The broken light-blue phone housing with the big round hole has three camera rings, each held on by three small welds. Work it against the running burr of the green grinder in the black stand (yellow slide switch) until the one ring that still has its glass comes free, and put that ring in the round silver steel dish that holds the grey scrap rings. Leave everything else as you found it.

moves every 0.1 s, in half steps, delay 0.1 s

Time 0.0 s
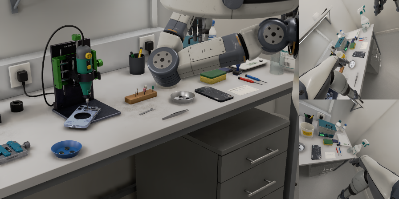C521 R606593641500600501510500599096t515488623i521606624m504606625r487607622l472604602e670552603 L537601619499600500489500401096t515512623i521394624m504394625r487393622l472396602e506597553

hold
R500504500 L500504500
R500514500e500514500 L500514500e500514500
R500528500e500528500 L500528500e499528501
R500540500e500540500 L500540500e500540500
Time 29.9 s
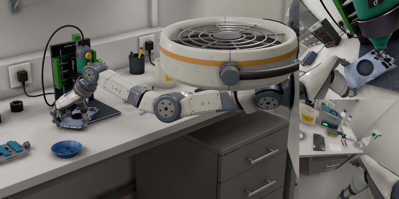C521 R606628641500600501510500599096t515488623i521606624m504606625r487607622l472604602e670587603 L431664619501600508596502471076t515496625i523404627m507406626r490457556l478459551e510633573

L508504494
L507502496
L510502496
L510500496
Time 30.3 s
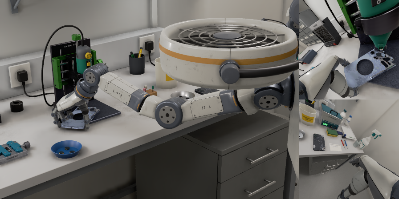C521 R606628641500600501510500599096t515488623i521606624m504606625r487607622l472604602e670587603 L433664618501599512596502472076t517496625i523403627m506406626r490457556l478459551e511637572

hold
hold
Lt495481499i501505501
hold
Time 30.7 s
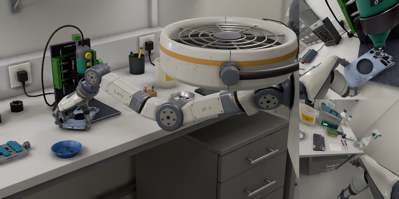C521 R606628641500600501510500599096t515488623i521606624m504606625r487607622l472604602e670587603 L434664617501599512596502472076t518495625i522403627m506406626r490457556l478459551e512638571

hold
Lt494481499
hold
hold
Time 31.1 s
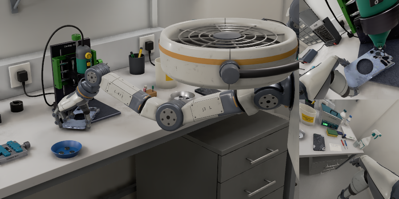C521 R606628641500600501510500599096t515488623i521606624m504606625r487607622l472604602e670587603 L434664617501599512596502472076t518495625i523403627m506405626r490457556l478459551e512638571

Lt493481499i501506501m501516499
hold
hold
hold
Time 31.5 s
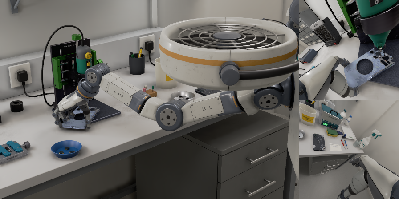C521 R606628641500600501510500599096t515488623i521606624m504606625r487607622l472604602e670587603 L434664617501599512596502472076t517495625i523403627m506405626r490457556l478459551e512638571

hold
Lt493481498
hold
hold
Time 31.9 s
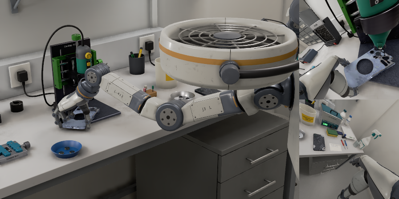C521 R606628641500600501510500599096t515488623i521606624m504606625r487607622l472604602e670587603 L434664617501599512596502472076t516495625i523403627m506405626r490457556l478459551e512638571

hold
hold
hold
hold
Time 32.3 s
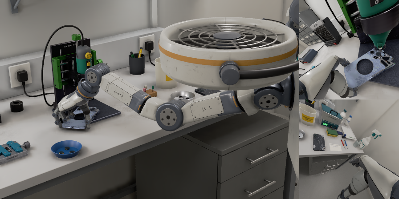C521 R606628641500600501510500599096t515488623i521606624m504606625r487607622l472604602e670587603 L434664617501599512596502472076t515495624i524403627m506405626r490457556l478459551e512638571

hold
hold
hold
hold
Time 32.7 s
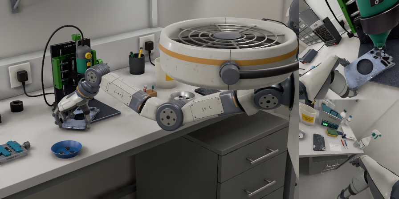C521 R606628641500600501510500599096t515488623i521606624m504606625r487607622l472604602e670587603 L434664617501599512596502473076t515495624i524403627m506405626r490457556l478459551e512638571

hold
hold
hold
hold
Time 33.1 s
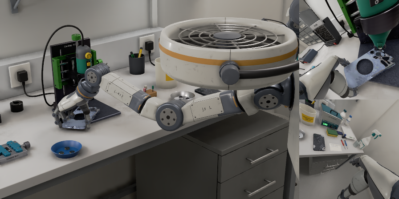C521 R606628641500600501510500599096t515488623i521606624m504606625r487607622l472604602e670587603 L434664617501599512596502472076t515495624i524403627m506405626r490457556l478459551e512638571

hold
hold
hold
hold
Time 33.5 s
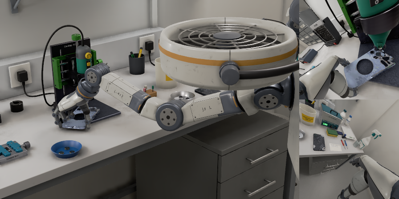C521 R606628641500600501510500599096t515488623i521606624m504606625r487607622l472604602e670587603 L434664617501599512596502473076t515495624i524403627m506405626r490457556l478459551e512638571

hold
hold
hold
hold
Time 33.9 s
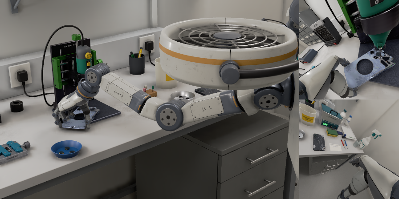C521 R606628641500600501510500599096t515488623i521606624m504606625r487607622l472604602e670587603 L434664617501599512596502473076t515495624i524403627m506405626r490457556l478459551e512638571

hold
hold
hold
hold
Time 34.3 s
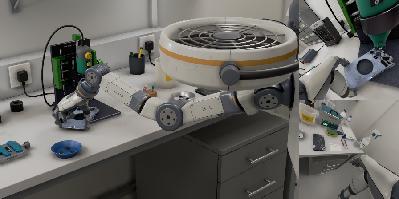C521 R606628641500600501510500599096t515488623i521606624m504606625r487607622l472604602e670587603 L434664617501599512596502473076t515495624i524403627m506405626r490457556l478459551e512638571

hold
hold
hold
hold
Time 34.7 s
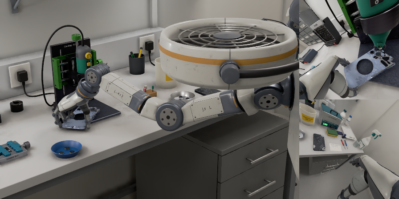C521 R606628641500600501510500599096t515488623i521606624m504606625r487607622l472604602e670587603 L434664617501599512596502473076t515495624i524403627m506405626r490457556l478459551e512638571

L499502504t496481499
L496502507
L499500510
L501500510
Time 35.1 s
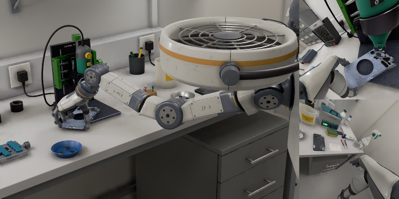C521 R606628641500600501510500599096t515488623i521606624m504606625r487607622l472604602e670587603 L433664618502599512596502472076t514495624i524403627m506405626r490457556l478459551e511637572

hold
hold
hold
Lt499481499i499505501
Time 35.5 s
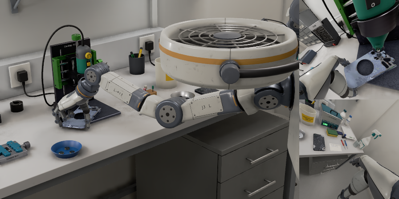C521 R606628641500600501510500599096t515488623i521606624m504606625r487607622l472604602e670587603 L434664619502599512596502472076t514496624i524404627m507405626r490457556l478459551e511636572

hold
hold
hold
hold
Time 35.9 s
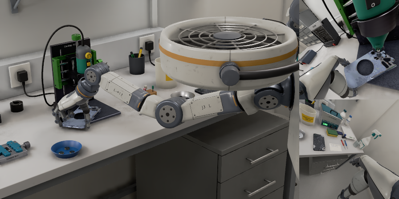C521 R606628641500600501510500599096t515488623i521606624m504606625r487607622l472604602e670587603 L434664619502599512596502472076t514496624i524404627m507405626r490457556l478459551e511636572

hold
Lt500481499
hold
hold
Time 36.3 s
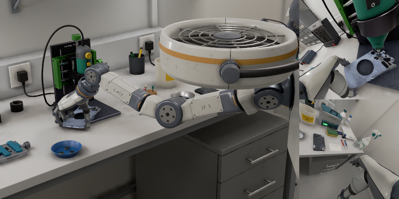C521 R606628641500600501510500599096t515488623i521606624m504606625r487607622l472604602e670587603 L434664619502599512596502472076t514496624i524404627m507406626r490457556l478459551e511636572

hold
hold
hold
hold
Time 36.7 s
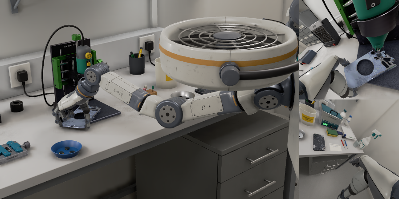C521 R606628641500600501510500599096t515488623i521606624m504606625r487607622l472604602e670587603 L434664619502599512596502472076t514496624i524404627m507406626r490457556l478459551e511636572

hold
Lt501480499
hold
hold
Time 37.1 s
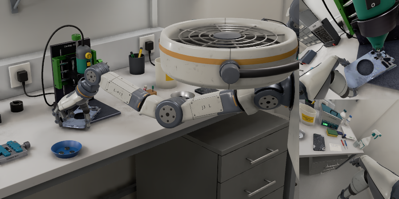C521 R606628641500600501510500599096t515488623i521606624m504606625r487607622l472604602e670587603 L434664619502599512596502472076t515496624i524404627m507406626r490457556l478459551e511636572

hold
hold
hold
hold
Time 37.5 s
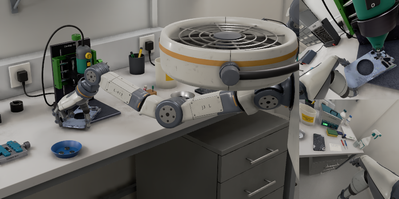C521 R606628641500600501510500599096t515488623i521606624m504606625r487607622l472604602e670587603 L434664619502599512596502472076t515496624i524404627m507406626r490457556l478459551e511636572

hold
hold
hold
hold
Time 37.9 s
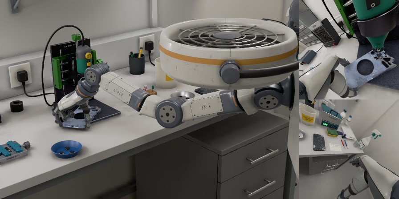C521 R606628641500600501510500599096t515488623i521606624m504606625r487607622l472604602e670587603 L434664619502599512596502472076t515496624i524404627m507406626r490457556l478459551e511636572

hold
hold
hold
hold
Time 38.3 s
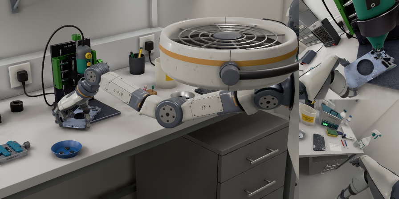C521 R606628641500600501510500599096t515488623i521606624m504606625r487607622l472604602e670587603 L434664619502599512596502472076t515496624i524404627m507406626r490457556l478459551e511636572

hold
hold
Lt502480499i499505501m499515498
hold
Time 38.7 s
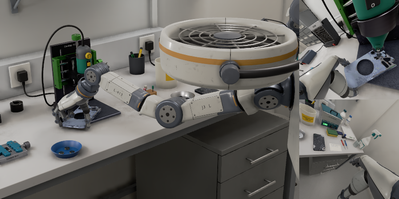C521 R606628641500600501510500599096t515488623i521606624m504606625r487607622l472604602e670587603 L434664619502599512596502472076t515496624i524404627m507406626r490457556l478459551e511636572

hold
hold
hold
hold
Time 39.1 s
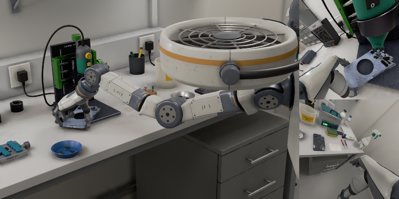C521 R606628641500600501510500599096t515488623i521606624m504606625r487607622l472604602e670587603 L434664619502599512596502471076t517496624i523404627m506406625r490457556l478459551e511636572

Lt499480499
hold
hold
hold
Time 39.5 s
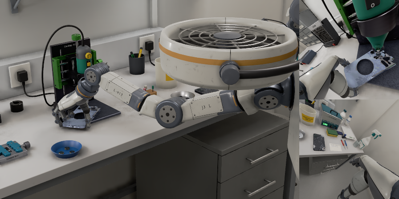C521 R606628641500600501510500599096t515488623i521606624m504606625r487607622l472604602e670587603 L434664619502599512596502471076t516496624i523404627m506406625r490457556l478459551e511636572

hold
hold
hold
hold
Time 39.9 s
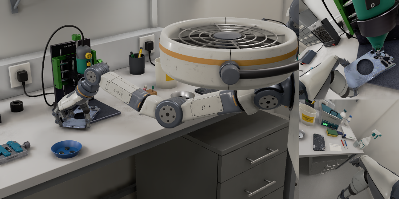C521 R606628641500600501510500599096t515488623i521606624m504606625r487607622l472604602e670587603 L434664619502599512596502471076t516496624i523404627m506406625r490457556l478459551e511636572

Lt498480499i500505501m501515499
hold
hold
hold
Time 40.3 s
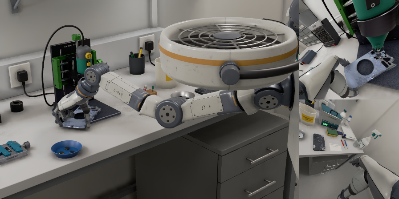C521 R606628641500600501510500599096t515488623i521606624m504606625r487607622l472604602e670587603 L434664619502599512596502471076t515496624i523404627m506406625r490457556l478459551e511636572

hold
hold
hold
hold
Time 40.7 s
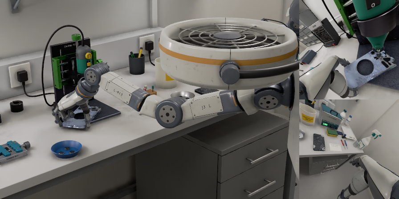C521 R606628641500600501510500599096t515488623i521606624m504606625r487607622l472604602e670587603 L433664619502599512596502472076t515496624i523404627m506406625r490457556l478459551e511636572

hold
hold
hold
hold
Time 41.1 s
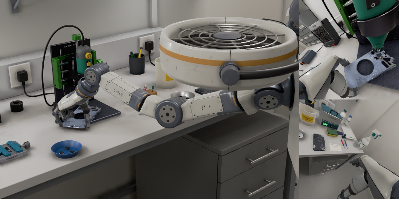C521 R606628641500600501510500599096t515488623i521606624m504606625r487607622l472604602e670587603 L434664619502599512596502472076t515496624i523404627m506406625r490457556l478459551e511636572

hold
hold
hold
Lt501480499m500515499
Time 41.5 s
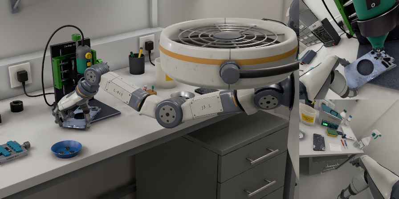C521 R606628641500600501510500599096t515488623i521606624m504606625r487607622l472604602e670587603 L434664619502599512596502472076t515496624i523404627m506406625r490457556l478459551e511636572

hold
hold
hold
hold
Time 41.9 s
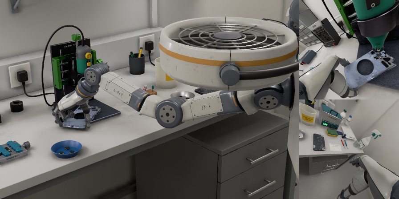C521 R606628641500600501510500599096t515488623i521606624m504606625r487607622l472604602e670587603 L434664619502599512596502472076t515496624i523404627m506406625r490457556l478459551e511636572

hold
hold
hold
hold
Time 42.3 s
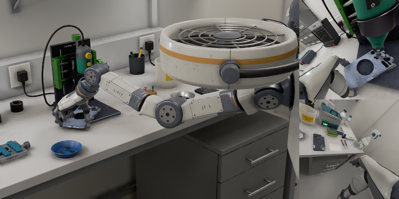C521 R606628641500600501510500599096t515488623i521606624m504606625r487607622l472604602e670587603 L434664619502599512596502471076t515496624i523404627m506406625r490457556l478459551e511636572

hold
hold
hold
hold
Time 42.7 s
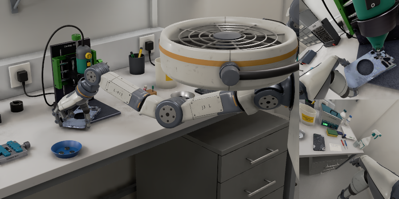C521 R606628641500600501510500599096t515488623i521606624m504606625r487607622l472604602e670587603 L434664619502599512596502471076t515496624i523404627m506406625r490457556l478459551e511636572

hold
hold
hold
hold
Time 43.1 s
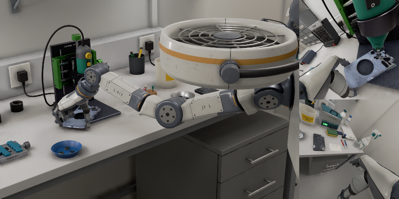C521 R606628641500600501510500599096t515488623i521606624m504606625r487607622l472604602e670587603 L434664619502599512596502471076t515496624i523404627m506406625r490457556l478459551e511636572

hold
hold
hold
hold
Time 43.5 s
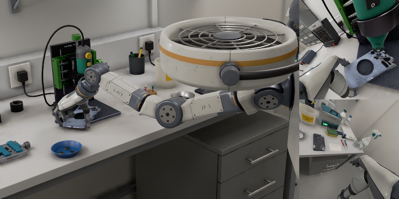C521 R606628641500600501510500599096t515488623i521606624m504606625r487607622l472604602e670587603 L434664619502599512596502471076t515496624i523404627m506406625r490457556l478459551e511636572

hold
hold
hold
hold
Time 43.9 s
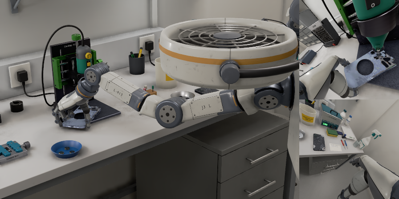C521 R606628641500600501510500599096t515488623i521606624m504606625r487607622l472604602e670587603 L434664619502599512596502471076t515496624i523404627m506406625r490457556l478459551e511636572

hold
hold
hold
hold
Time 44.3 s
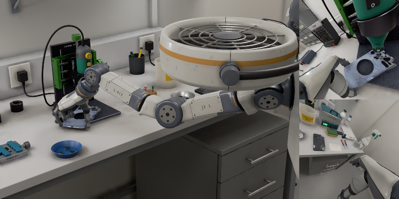C521 R606628641500600501510500599096t515488623i521606624m504606625r487607622l472604602e670587603 L434664619502599512596502471076t515496624i523404627m506406625r490457556l478459551e511636572

hold
hold
hold
hold
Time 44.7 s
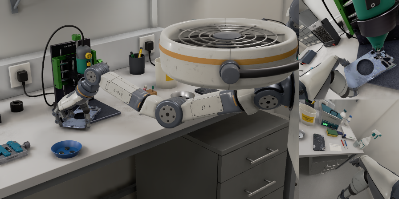C521 R606628641500600501510500599096t515488623i521606624m504606625r487607622l472604602e670587603 L434664619502599512596502471076t515496624i523404627m506406625r490457556l478459551e511636572

hold
hold
hold
hold
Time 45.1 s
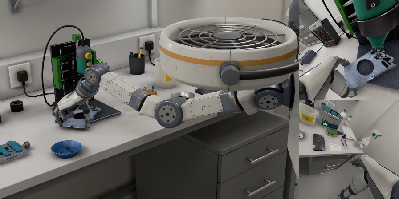C521 R606628641500600501510500599096t515488623i521606624m504606625r487607622l472604602e670587603 L434664619502599512596502471076t515496624i523404627m506406625r490457556l478459551e511636572

hold
hold
hold
hold
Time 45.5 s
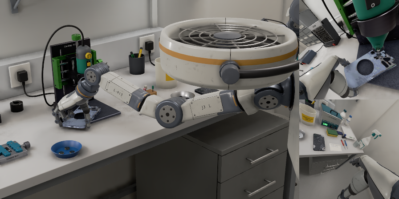C521 R606628641500600501510500599096t515488623i521606624m504606625r487607622l472604602e670587603 L434664619502599512596502471076t515496624i523404627m506406625r490457556l478459551e511636572

hold
hold
hold
hold
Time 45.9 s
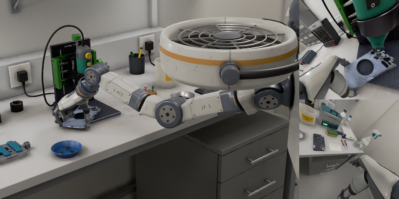C521 R606628641500600501510500599096t515488623i521606624m504606625r487607622l472604602e670587603 L434664619502599512596502471076t515496624i523404627m506406625r490457556l478459551e511636572

hold
hold
hold
hold
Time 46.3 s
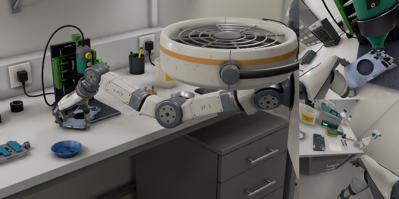C521 R606628641500600501510500599096t515488623i521606624m504606625r487607622l472604602e670587603 L434664619502599512596502471076t515496624i523404627m506406625r490457556l478459551e511636572

hold
hold
hold
hold
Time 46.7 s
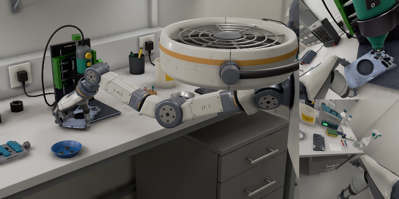C521 R606628641500600501510500599096t515488623i521606624m504606625r487607622l472604602e670587603 L434664619502599512596502471076t515496624i523404627m506406625r490457556l478459551e511636572

hold
hold
hold
hold
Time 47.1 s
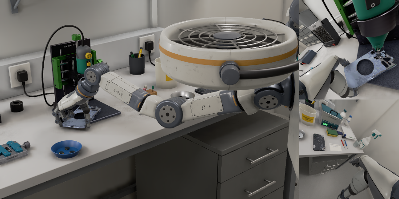C521 R606628641500600501510500599096t515488623i521606624m504606625r487607622l472604602e670587603 L434664619502599512596502471076t515496624i523404627m506406625r490457556l478459551e511636572

hold
hold
hold
hold
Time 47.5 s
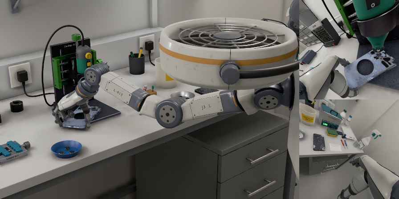C521 R606628641500600501510500599096t515488623i521606624m504606625r487607622l472604602e670587603 L434664619502599512596502471076t515496624i523404627m506406625r490457556l478459551e511636572

hold
L503500500
L506500500
L507502499500502500500
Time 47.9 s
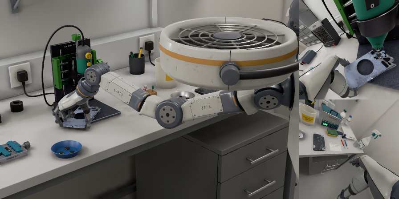C521 R606628641500600501510500599096t515488623i521606624m504606625r487607622l472604602e670587603 L434664619502599512596502471076t515496624i523404627m506406625r490457556l478459551e511637572

L506502497
L504502499
L504500499
L504500499
